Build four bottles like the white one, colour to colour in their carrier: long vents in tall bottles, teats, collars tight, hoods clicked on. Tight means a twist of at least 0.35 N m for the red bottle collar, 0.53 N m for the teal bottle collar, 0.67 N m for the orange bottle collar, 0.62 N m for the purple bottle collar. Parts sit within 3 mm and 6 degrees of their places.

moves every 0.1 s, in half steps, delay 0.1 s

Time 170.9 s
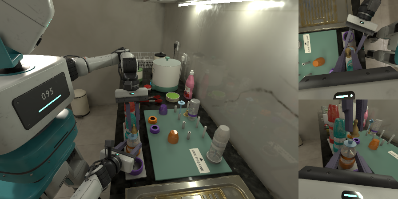C530 R486631375531537588594501466054e460565253 L486610372506596471401501485022e465556464

hold
L500504500
hold
hold
L501510498
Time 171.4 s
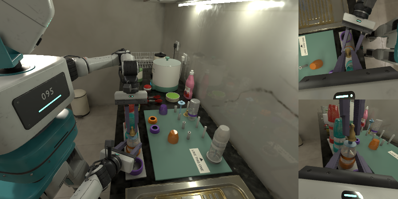C530 R486631375531537588594501466054e460565253 L485611372503596471401500488022e465557464

L501518498498500499500
L500520500
L501518503501500498516
L500510500
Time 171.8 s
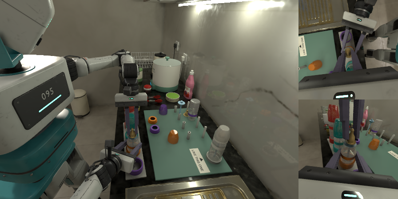C530 R486631375531537588594501466054e460565253 L485615372504595470401500488022e465559465

hold
hold
hold
hold
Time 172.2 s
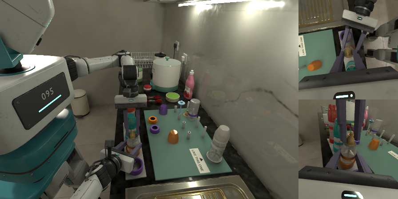C530 R486631375531537588594501466054e460565253 L485616372504595470401501488038e465559465

L502498501
L502484501
Re500500500 L500466500e501478498
L500440500502494501500
L505424509504488502512
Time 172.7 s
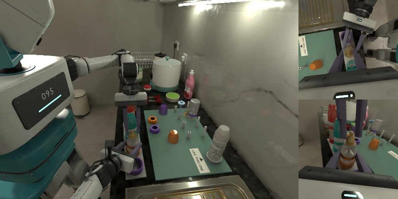C530 R486631375531537588594501466054e460565253 L485610372505595471401501487038e465554464

L519442541505480502500
L533470578509474504525
L540486597509474504500
L543494600509474504532
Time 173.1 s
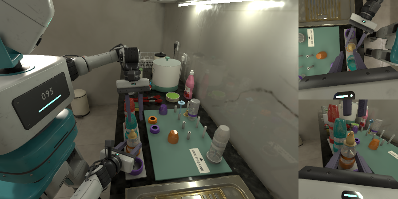C530 R486631375531537588594501466054e460565253 L490599384507597476404500471038e460551470

L543498600509474504500
L543500600509474504500
L541508600509472504500e469498521
L540520597511470505500
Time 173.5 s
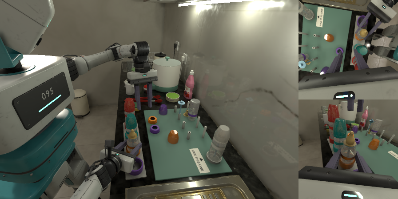C530 R486631375531537588594501466054e460565253 L500599406508598483412499453067e451552476

L538538587510466507500
L531556578512466508500
L524574563512466508500
L517586545510466507500
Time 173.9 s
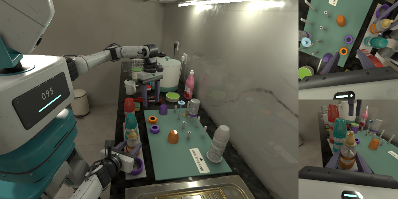C530 R486631375531537588594501466054e460565253 L507609424505600493427499432070e449555478

L510594526508470506500
L504592515506474505500
L501572507505482502500
L499546502504488502500
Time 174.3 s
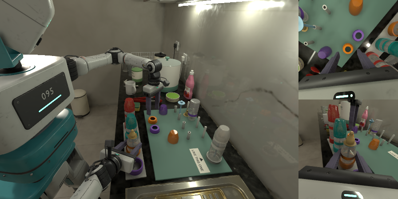C530 R486631375531537588594501466054e460565253 L509629430500600499443499418070e450560477

L500520500
L501506498
hold
hold
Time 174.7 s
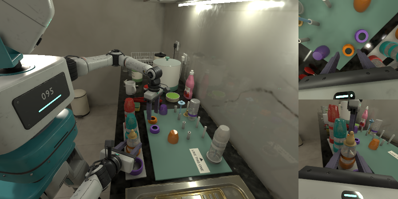C530 R486631375531537588594501466054e460565253 L509633430500600500446500416070e451561477

L501508498
L503518499e506498496
L503530499
L503534499
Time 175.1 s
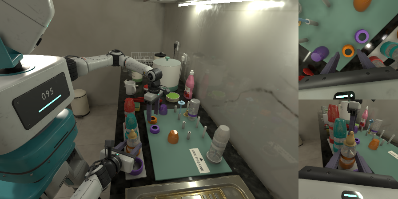C530 R486631375531537588594501466054e460565253 L510636429500600500446500416070e451561476

L500532500
L500522500
L500512500
L500504500
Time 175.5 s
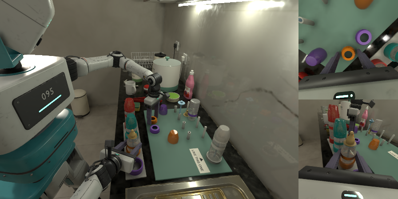C530 R486631375531537588594501466054e460565253 L509642429500600500446500416070e452563476

hold
L500500500500500500477
hold
hold
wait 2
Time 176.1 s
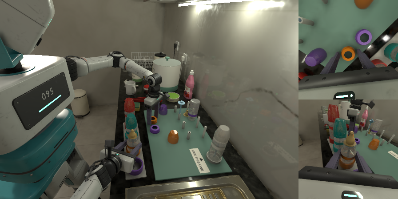C530 R486631375531537588594501466054e460565253 L509642429500600500446500416055e452563476

hold
L500498500
L500486500500496500500
L500468500500492500500
L500442500500482500500
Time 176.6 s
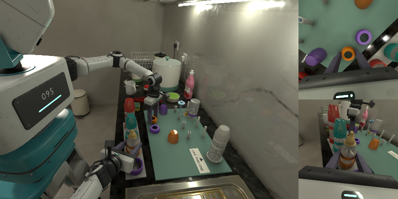C530 R486631375531537588594501466054e460565253 L509639429500600500448500415055e451562476

L500422500500470500500
L501412498500466500500
L500412496499466502500
L494420489501464503500
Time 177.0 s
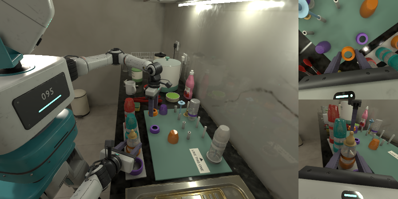C530 R486631375531537588594501466054e460565253 L509622429501600500468500405055e451557477

L490430478502464501500
L485442465500464500500e514474489
L482452452499464502500
L477466439499464502500
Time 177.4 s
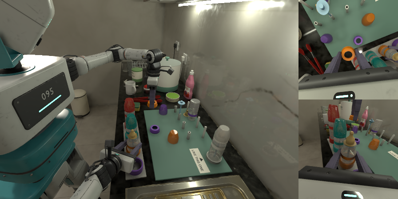C530 R486631375531537588594501466054e460565253 L507607423500600500495500400055e454552474

L471476428500464500500
L467484422500464500500
L465490416499464502500
L464492414499464502500
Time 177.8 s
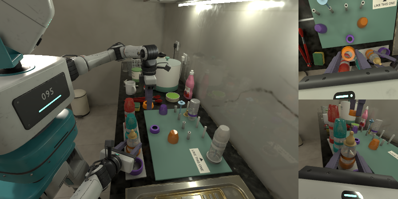C530 R486631375531537588594501466054e460565253 L500602407500600501522501402055e462550467

L464490414498464499500
L464490414498464499500
L464490414499464502500e540478446
L466490415499464502500e538474440
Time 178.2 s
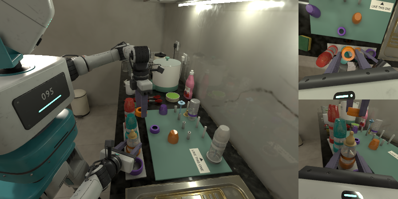C530 R486631375531537588594501466054e460565253 L492600388500600501547500412055e471546456

L468496420500464500500
L477520444498464499500
L488546468497468501500
L494556489497480501500
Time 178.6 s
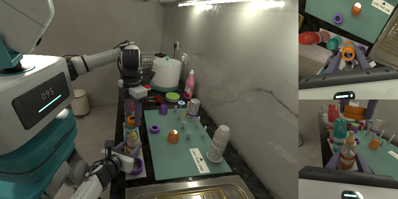C530 R486631375531537588594501466054e460565253 L486602373500600501569500428055e476545447

L497556497500492500500
L500546500500498500500
L502536501
L502520501
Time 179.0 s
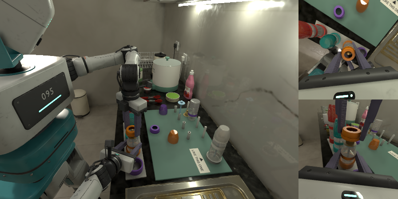C530 R486631375531537588594501466054e460565253 L485613372500600500574500432055e477550447

hold
hold
hold
L502504501
L502510501501500498500
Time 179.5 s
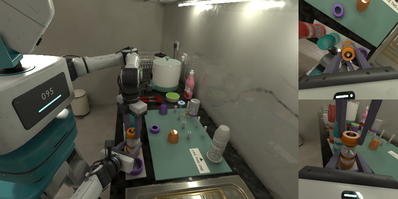C530 R486631375531537588594501466054e460565253 L485615372500600500573500432055e477550447

L502510501
L500508500
L500508500
L500508500
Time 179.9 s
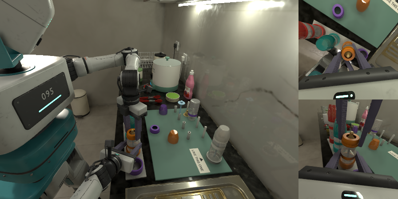C530 R486631375531537588594501466054e460565253 L485617372501600501573500432055e477551447

L500506500
L500506500
L501508498
L501512498
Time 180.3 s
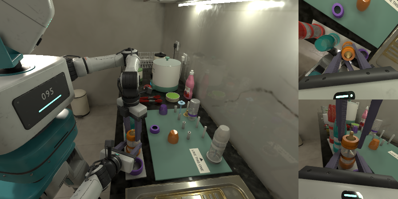C530 R486631375531537588594501466054e460565253 L485619372500600501573500432055e477552447

L502510501
hold
L500502500
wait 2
L500502500498514499500
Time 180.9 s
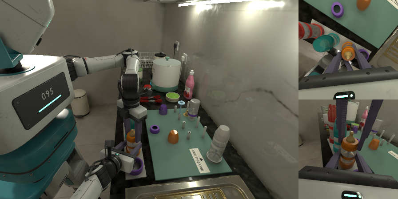C530 R486631375531537588594501466054e460565253 L485620372500600501573500432055e477552446

L500502500500552500500
L500502500500582500500
L500504500500592500500
L500504500500594500500
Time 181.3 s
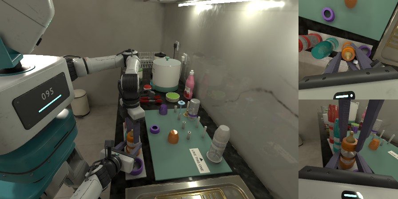C530 R486631375531537588594501466054e460565253 L486620372500600500538500408055e477553447

L500504500500596500500
L499502502500596500500
L499502502502594501500
L499504502502594501500
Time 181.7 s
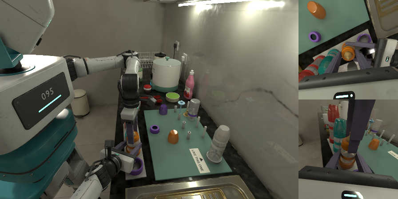C530 R486631375531537587594501466054e460565253 L486620372501600500468500405055e477555447

L499504502502594501500
L499502502502594501500
L501502503502596501500
L501504503502596501500
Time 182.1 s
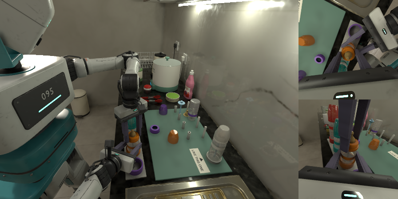C530 R486631375531537588594501466054e460565253 L485620372500600500414500450055e477556447

L501504503502594501500
L501502503503594499500
L501504503503594499500
L501504503502594501500
